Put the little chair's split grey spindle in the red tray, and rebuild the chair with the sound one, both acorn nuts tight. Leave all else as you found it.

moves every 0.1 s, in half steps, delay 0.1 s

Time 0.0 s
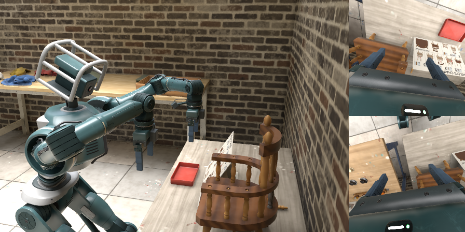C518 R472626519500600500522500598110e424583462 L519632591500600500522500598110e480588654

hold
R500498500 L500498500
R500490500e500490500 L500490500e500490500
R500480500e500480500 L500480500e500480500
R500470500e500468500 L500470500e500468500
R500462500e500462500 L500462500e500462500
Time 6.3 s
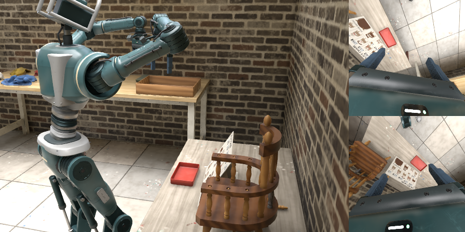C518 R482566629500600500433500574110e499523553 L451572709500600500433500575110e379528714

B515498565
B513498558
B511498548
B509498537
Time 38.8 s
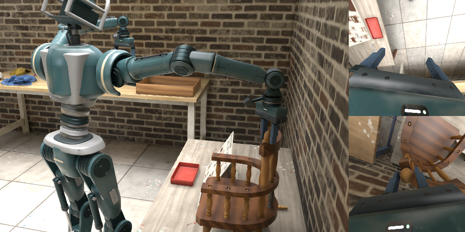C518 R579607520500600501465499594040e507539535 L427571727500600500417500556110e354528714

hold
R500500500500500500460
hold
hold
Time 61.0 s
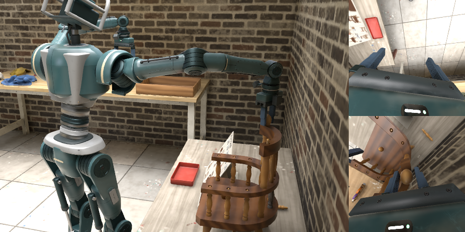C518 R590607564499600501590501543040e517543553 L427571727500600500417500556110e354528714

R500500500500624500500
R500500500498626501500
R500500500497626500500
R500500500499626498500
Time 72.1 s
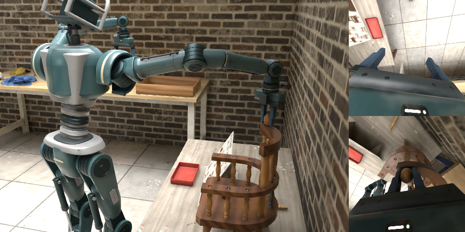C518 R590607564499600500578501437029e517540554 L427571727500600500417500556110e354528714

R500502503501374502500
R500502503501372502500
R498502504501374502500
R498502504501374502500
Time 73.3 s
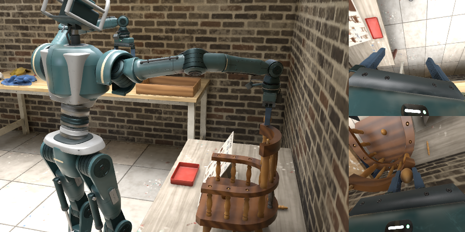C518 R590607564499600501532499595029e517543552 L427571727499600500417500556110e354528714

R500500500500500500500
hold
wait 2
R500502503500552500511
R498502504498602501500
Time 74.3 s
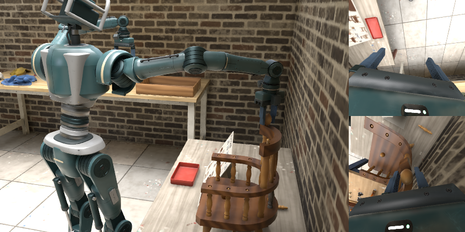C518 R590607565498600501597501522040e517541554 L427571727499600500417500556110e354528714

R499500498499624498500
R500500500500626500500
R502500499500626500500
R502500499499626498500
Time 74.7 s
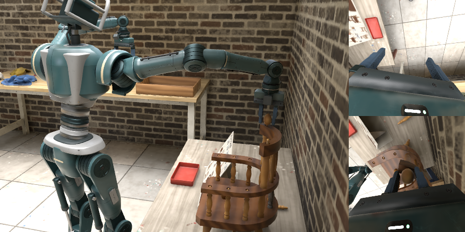C518 R590607564499600501585502447040e517540554 L427571727500600500417500556110e354528714

R500498500499624498500
R498498501500624500500
R500500500500626500500
R500500500500626500500
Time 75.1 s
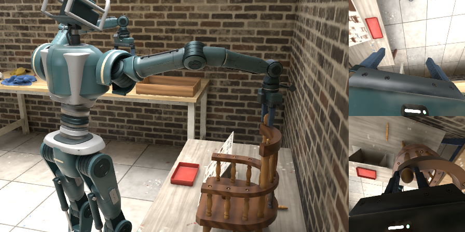C518 R590607564499600501512501401040e517538556 L427571727500600500417500556110e354528714

R500500500498626501500
R500500500498626501500
R500500500499626498500
R500500500499624498500
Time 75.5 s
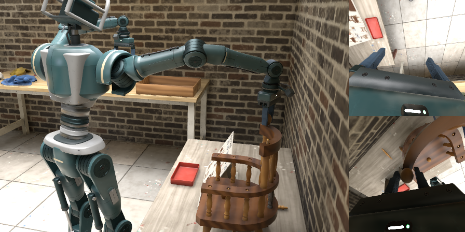C518 R590607564499600501429500429040e517536559 L427571727499600500417500556110e354528714

R500498500500624500500
R502500499500626500500
R500500500500626500500
R500500500498624501500
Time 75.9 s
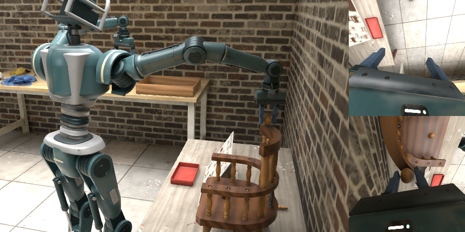C518 R590607564499600501401499511040e517534561 L427571727499600500417500556110e354528714

R500500500498624501500
R500500500500616500500
R498500501500576500500
R500500500500530500500
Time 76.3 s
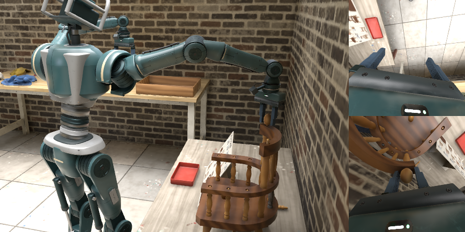C518 R590607564499600501445498583040e518533565 L427571727499600500417500556110e354528714

R500500500
hold
hold
R500500500500498500460
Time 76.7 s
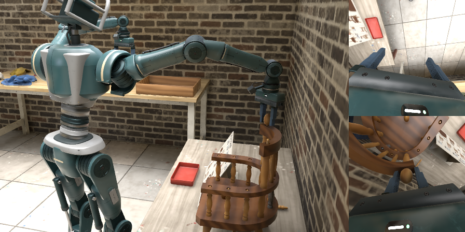C518 R590607564499600501447498585040e518533565 L427571727499600500417500556110e354528714

hold
R500500500500500500500
hold
R498500501500492500500
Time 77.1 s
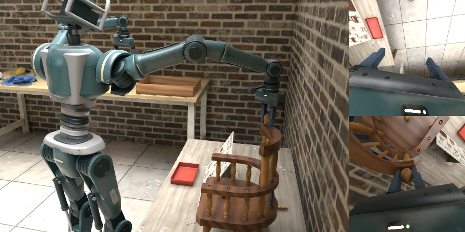C518 R590607564499600501447499585029e518533565 L427571727499600500417500556110e354528714

R498500501500450500500
R498500501500404500500
R498500501501380502500
R498500501501374502500
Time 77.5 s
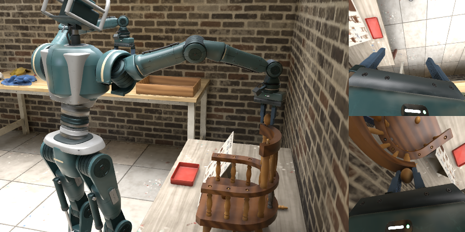C518 R590607564499600501415499553029e517533564 L427571727499600500417500556110e354528714

R498500501501374502500
R498500501501374502500
R498500501501374502500
R498500501501374502500
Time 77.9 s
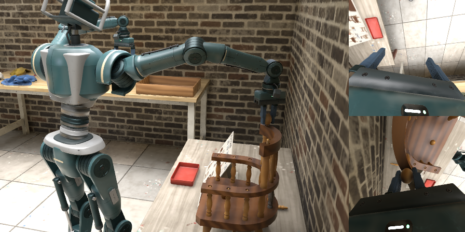C518 R590607564499600501406499467029e517535561 L427571727500600500417500556110e354528714

R498498501501376502500
R498498501501376502500
R498498501501374502500
R498498501501374502500
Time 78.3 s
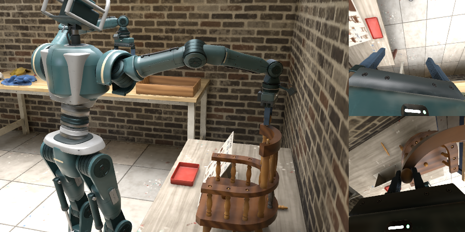C518 R590607564499600501467500406029e517536558 L427571727499600500417500556110e354528714

R498498501501374502500
R500498503501376502500
R500498503503374500500
R500498503503374500500
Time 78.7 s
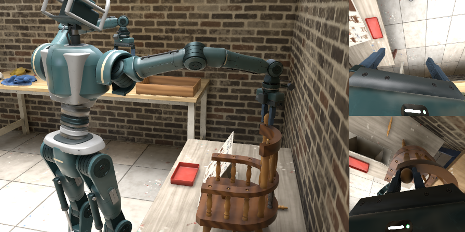C518 R590606564499600500553501415029e517538556 L427571727499600500417500556110e354528714

R500498503503374500500
R500498503501374502500
R500498503501374502500
R500498503501374502500
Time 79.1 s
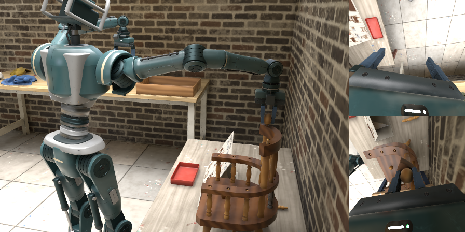C518 R590606564499600500599501490029e517540554 L427571727500600500417500556110e354528714

R498500501503376500500
R498500501501374502500
R498500501501376502500
R498500501501384502500
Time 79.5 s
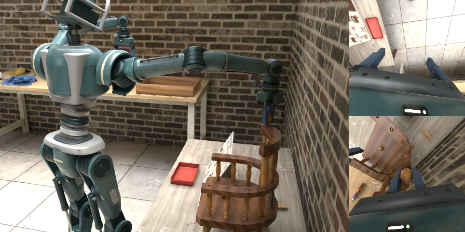C518 R590606564499600501570500571029e517542553 L427571727499600500417500556110e354528714

R498500501501424502500
hold
hold
R498500501500500500500
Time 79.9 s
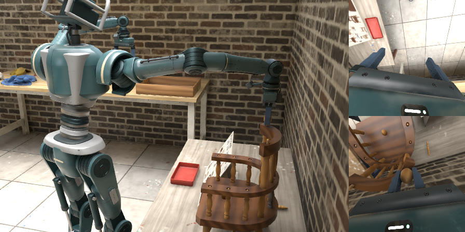C518 R590606564499600501533500595029e517542553 L427571727499600500417500556110e354528714

hold
hold
R498488501
R496476501
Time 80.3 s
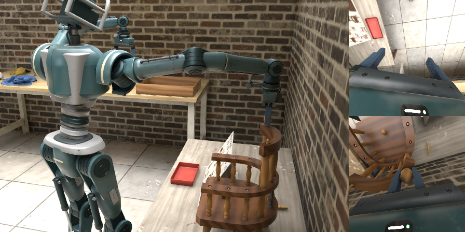C518 R590606564499600501532500595029e517542552 L427571727499600500417500556110e354528714

R485474498e489498472
R475482493500502500500e483514451
R471488491e479520446
R469490492e479516452
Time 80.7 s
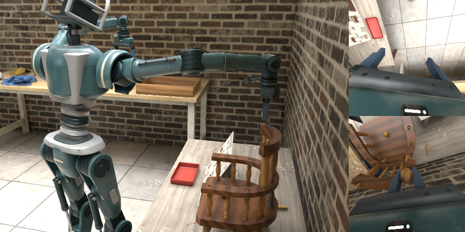C518 R587601564499600501533499595029e515543547 L427571727500600500417500556110e354528714

R468492494e480508459
R469496495500498500500
R468500494500496500500
R468498494500496500500
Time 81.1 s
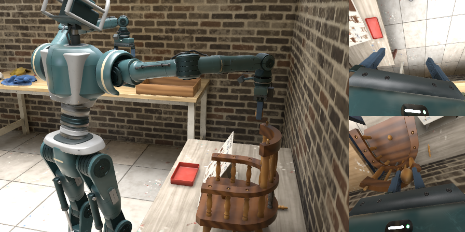C518 R580600563499600501531499595029e510545538 L427572727499600500417500556110e354528714

R468498491500496500500
R469498492500496500500e477458486
R469498492500496500500e477456489
R468498494e477464489
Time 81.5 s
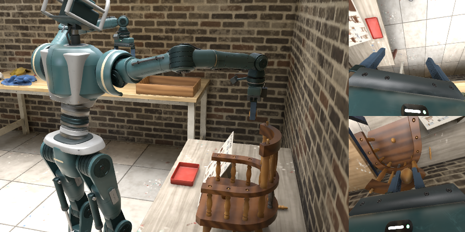C518 R574600562500600500528500596029e505538533 L427571727499600500417500556110e354528714

R459498493501494502500e470466484
R421498487500490500500
R385504479500486500500
R374530478500484500500
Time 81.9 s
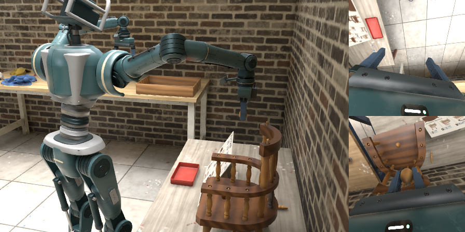C518 R558600559500600500522500598029e492524527 L428571727499600500417500556110e354528714

R389562480500482503500
R420600488500482503500
R445624492500482503500
R459634493500482500500
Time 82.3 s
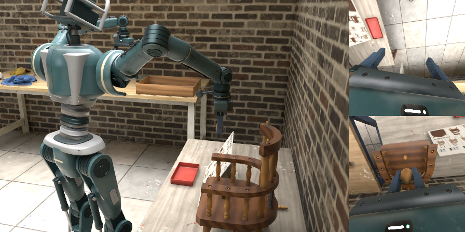C518 R541615556500600500511500599029e484522522 L427571727500600500417500556110e354528714

R466634492500482500500
R473636494500482500500
R482638497500482500500
R490638498499482498500
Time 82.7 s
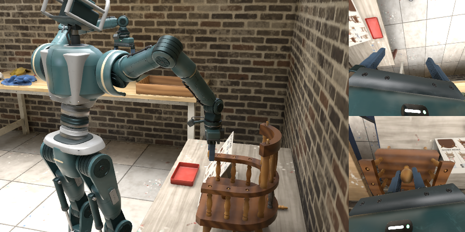C518 R534643555499600500498500600029e493530524 L427571727500600500417500556110e354528714

R496634498499482498500
R499620498500482500500
R500596500500482500500
R502566499499482498500
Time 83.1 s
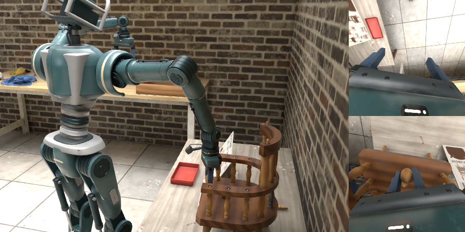C518 R533670555499600500485500599029e505547530 L427571727500600500417500556110e354528714

R500540500499484498500
R500518500500490500500
hold
hold
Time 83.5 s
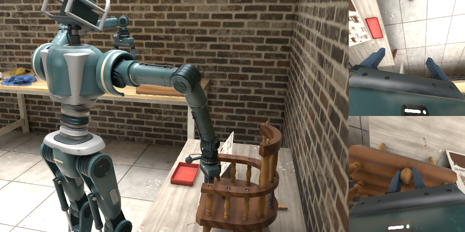C518 R533678555499600500476500597029e508555533 L427571727500600500417500556110e354528714

R500500500
R500506500
R500514500
R500518500502500499500
R502518499
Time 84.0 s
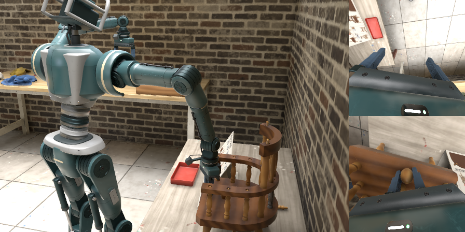C518 R533680555499600500476500597029e509557534 L427571727500600500417500556110e354528714

R500512500
R500504503501500502517
hold
hold
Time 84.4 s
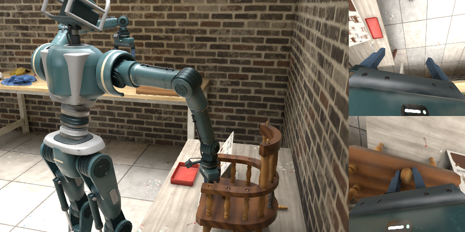C518 R533682555499600501476499597035e509558534 L427571727499600500417500556110e354528714

R502500499
R502498499
R500486500
R498470501
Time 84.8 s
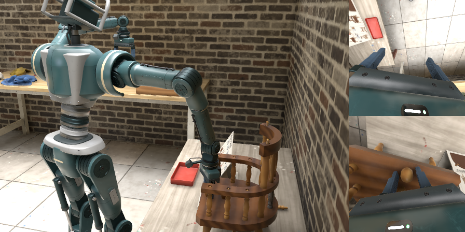C518 R533681555499600501476499597046e509557534 L427571727499600500417500556110e354528714

R498446501
R502424496498502501510
R518406484490512504500
R533398471481524509500
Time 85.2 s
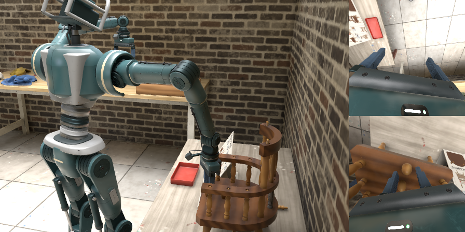C518 R534669554499600500477500597054e505546530 L427571727499600500417500556110e354528714

R545388463480532510500e473458481
R547382459480534510500e474464483
R547378459483536507500e474464486
R545378460488536505500
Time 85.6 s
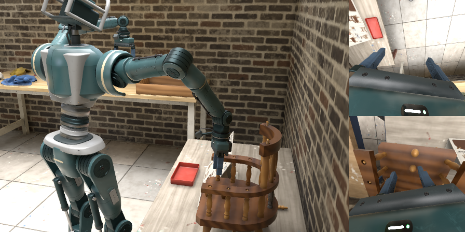C518 R542648547492599488495512599056e501539527 L427571727499600500417500556110e354528714

R545374463493536501500
R542376466496534498500
R537388470499530496500
R531406475502526496500
